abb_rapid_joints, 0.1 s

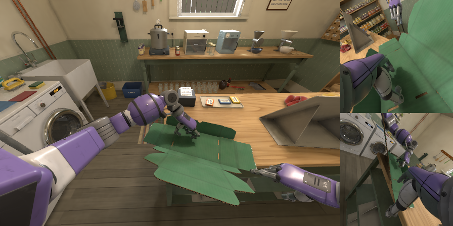R joints -3 75 5 125 100 -42 -53, 363 -234 959, 21 15 -97, 36 91 21, 61, tips 15 -5 124, 15 98 125, 6 44 75, -10 40 66. L joints 68 29 -51 79 84 -80 -49, 485 73 901, -15 1 -99, -7 100 2, 30, tips 16 -16 107, 16 -78 108, 6 -44 74, -10 -40 66. Torso joints 481. Base. Head 20 42. Camera 139 29 1378, 69 26 -67, 35 -94 0
T_ROB_R: MoveAbsJ [-2.9,74.9,5.4,125.4,99.7,-41.9,-53.0], vmax, fine, tool0;
T_ROB_R: g_MoveTo 61.0;
T_ROB_R: Set_thumb [14.7,-4.8,124.4];
T_ROB_R: Set_index [14.9,98.4,125.2];
T_ROB_R: Set_middle [6.1,44.0,74.7];
T_ROB_R: Set_ring [-10.1,40.4,66.3];
T_ROB_L: MoveAbsJ [68.4,28.9,-50.6,79.0,84.5,-79.7,-48.5], vmax, fine, tool0;
T_ROB_L: g_MoveTo 29.8;
T_ROB_L: Set_thumb [15.7,-16.0,106.8];
T_ROB_L: Set_index [15.8,-78.1,107.8];
T_ROB_L: Set_middle [6.1,-43.5,74.5];
T_ROB_L: Set_ring [-9.8,-40.2,66.3];
Set_torso [480.9];
Set_base [0.0,0.0,0.0];
Set_head [20.4,42.3];

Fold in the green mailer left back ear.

T_ROB_R: MoveAbsJ [12.2,76.2,-8.5,126.0,91.2,-49.2,-52.2], vmax, fine, tool0;
T_ROB_R: g_MoveTo 60.7;
T_ROB_R: Set_thumb [14.8,-4.8,124.4];
T_ROB_R: Set_index [14.8,97.8,125.2];
T_ROB_R: Set_middle [6.4,43.6,74.3];
T_ROB_R: Set_ring [-10.1,40.3,66.7];
T_ROB_L: MoveAbsJ [67.1,27.9,-51.2,78.7,83.0,-77.4,-48.6], vmax, fine, tool0;
T_ROB_L: g_MoveTo 29.9;
T_ROB_L: Set_thumb [15.6,-15.6,106.7];
T_ROB_L: Set_index [15.8,-77.7,107.8];
T_ROB_L: Set_middle [6.2,-43.5,74.8];
T_ROB_L: Set_ring [-9.8,-40.2,66.7];
Set_torso [481.9];
Set_base [-0.1,0.1,0.0];
Set_head [20.5,42.2];
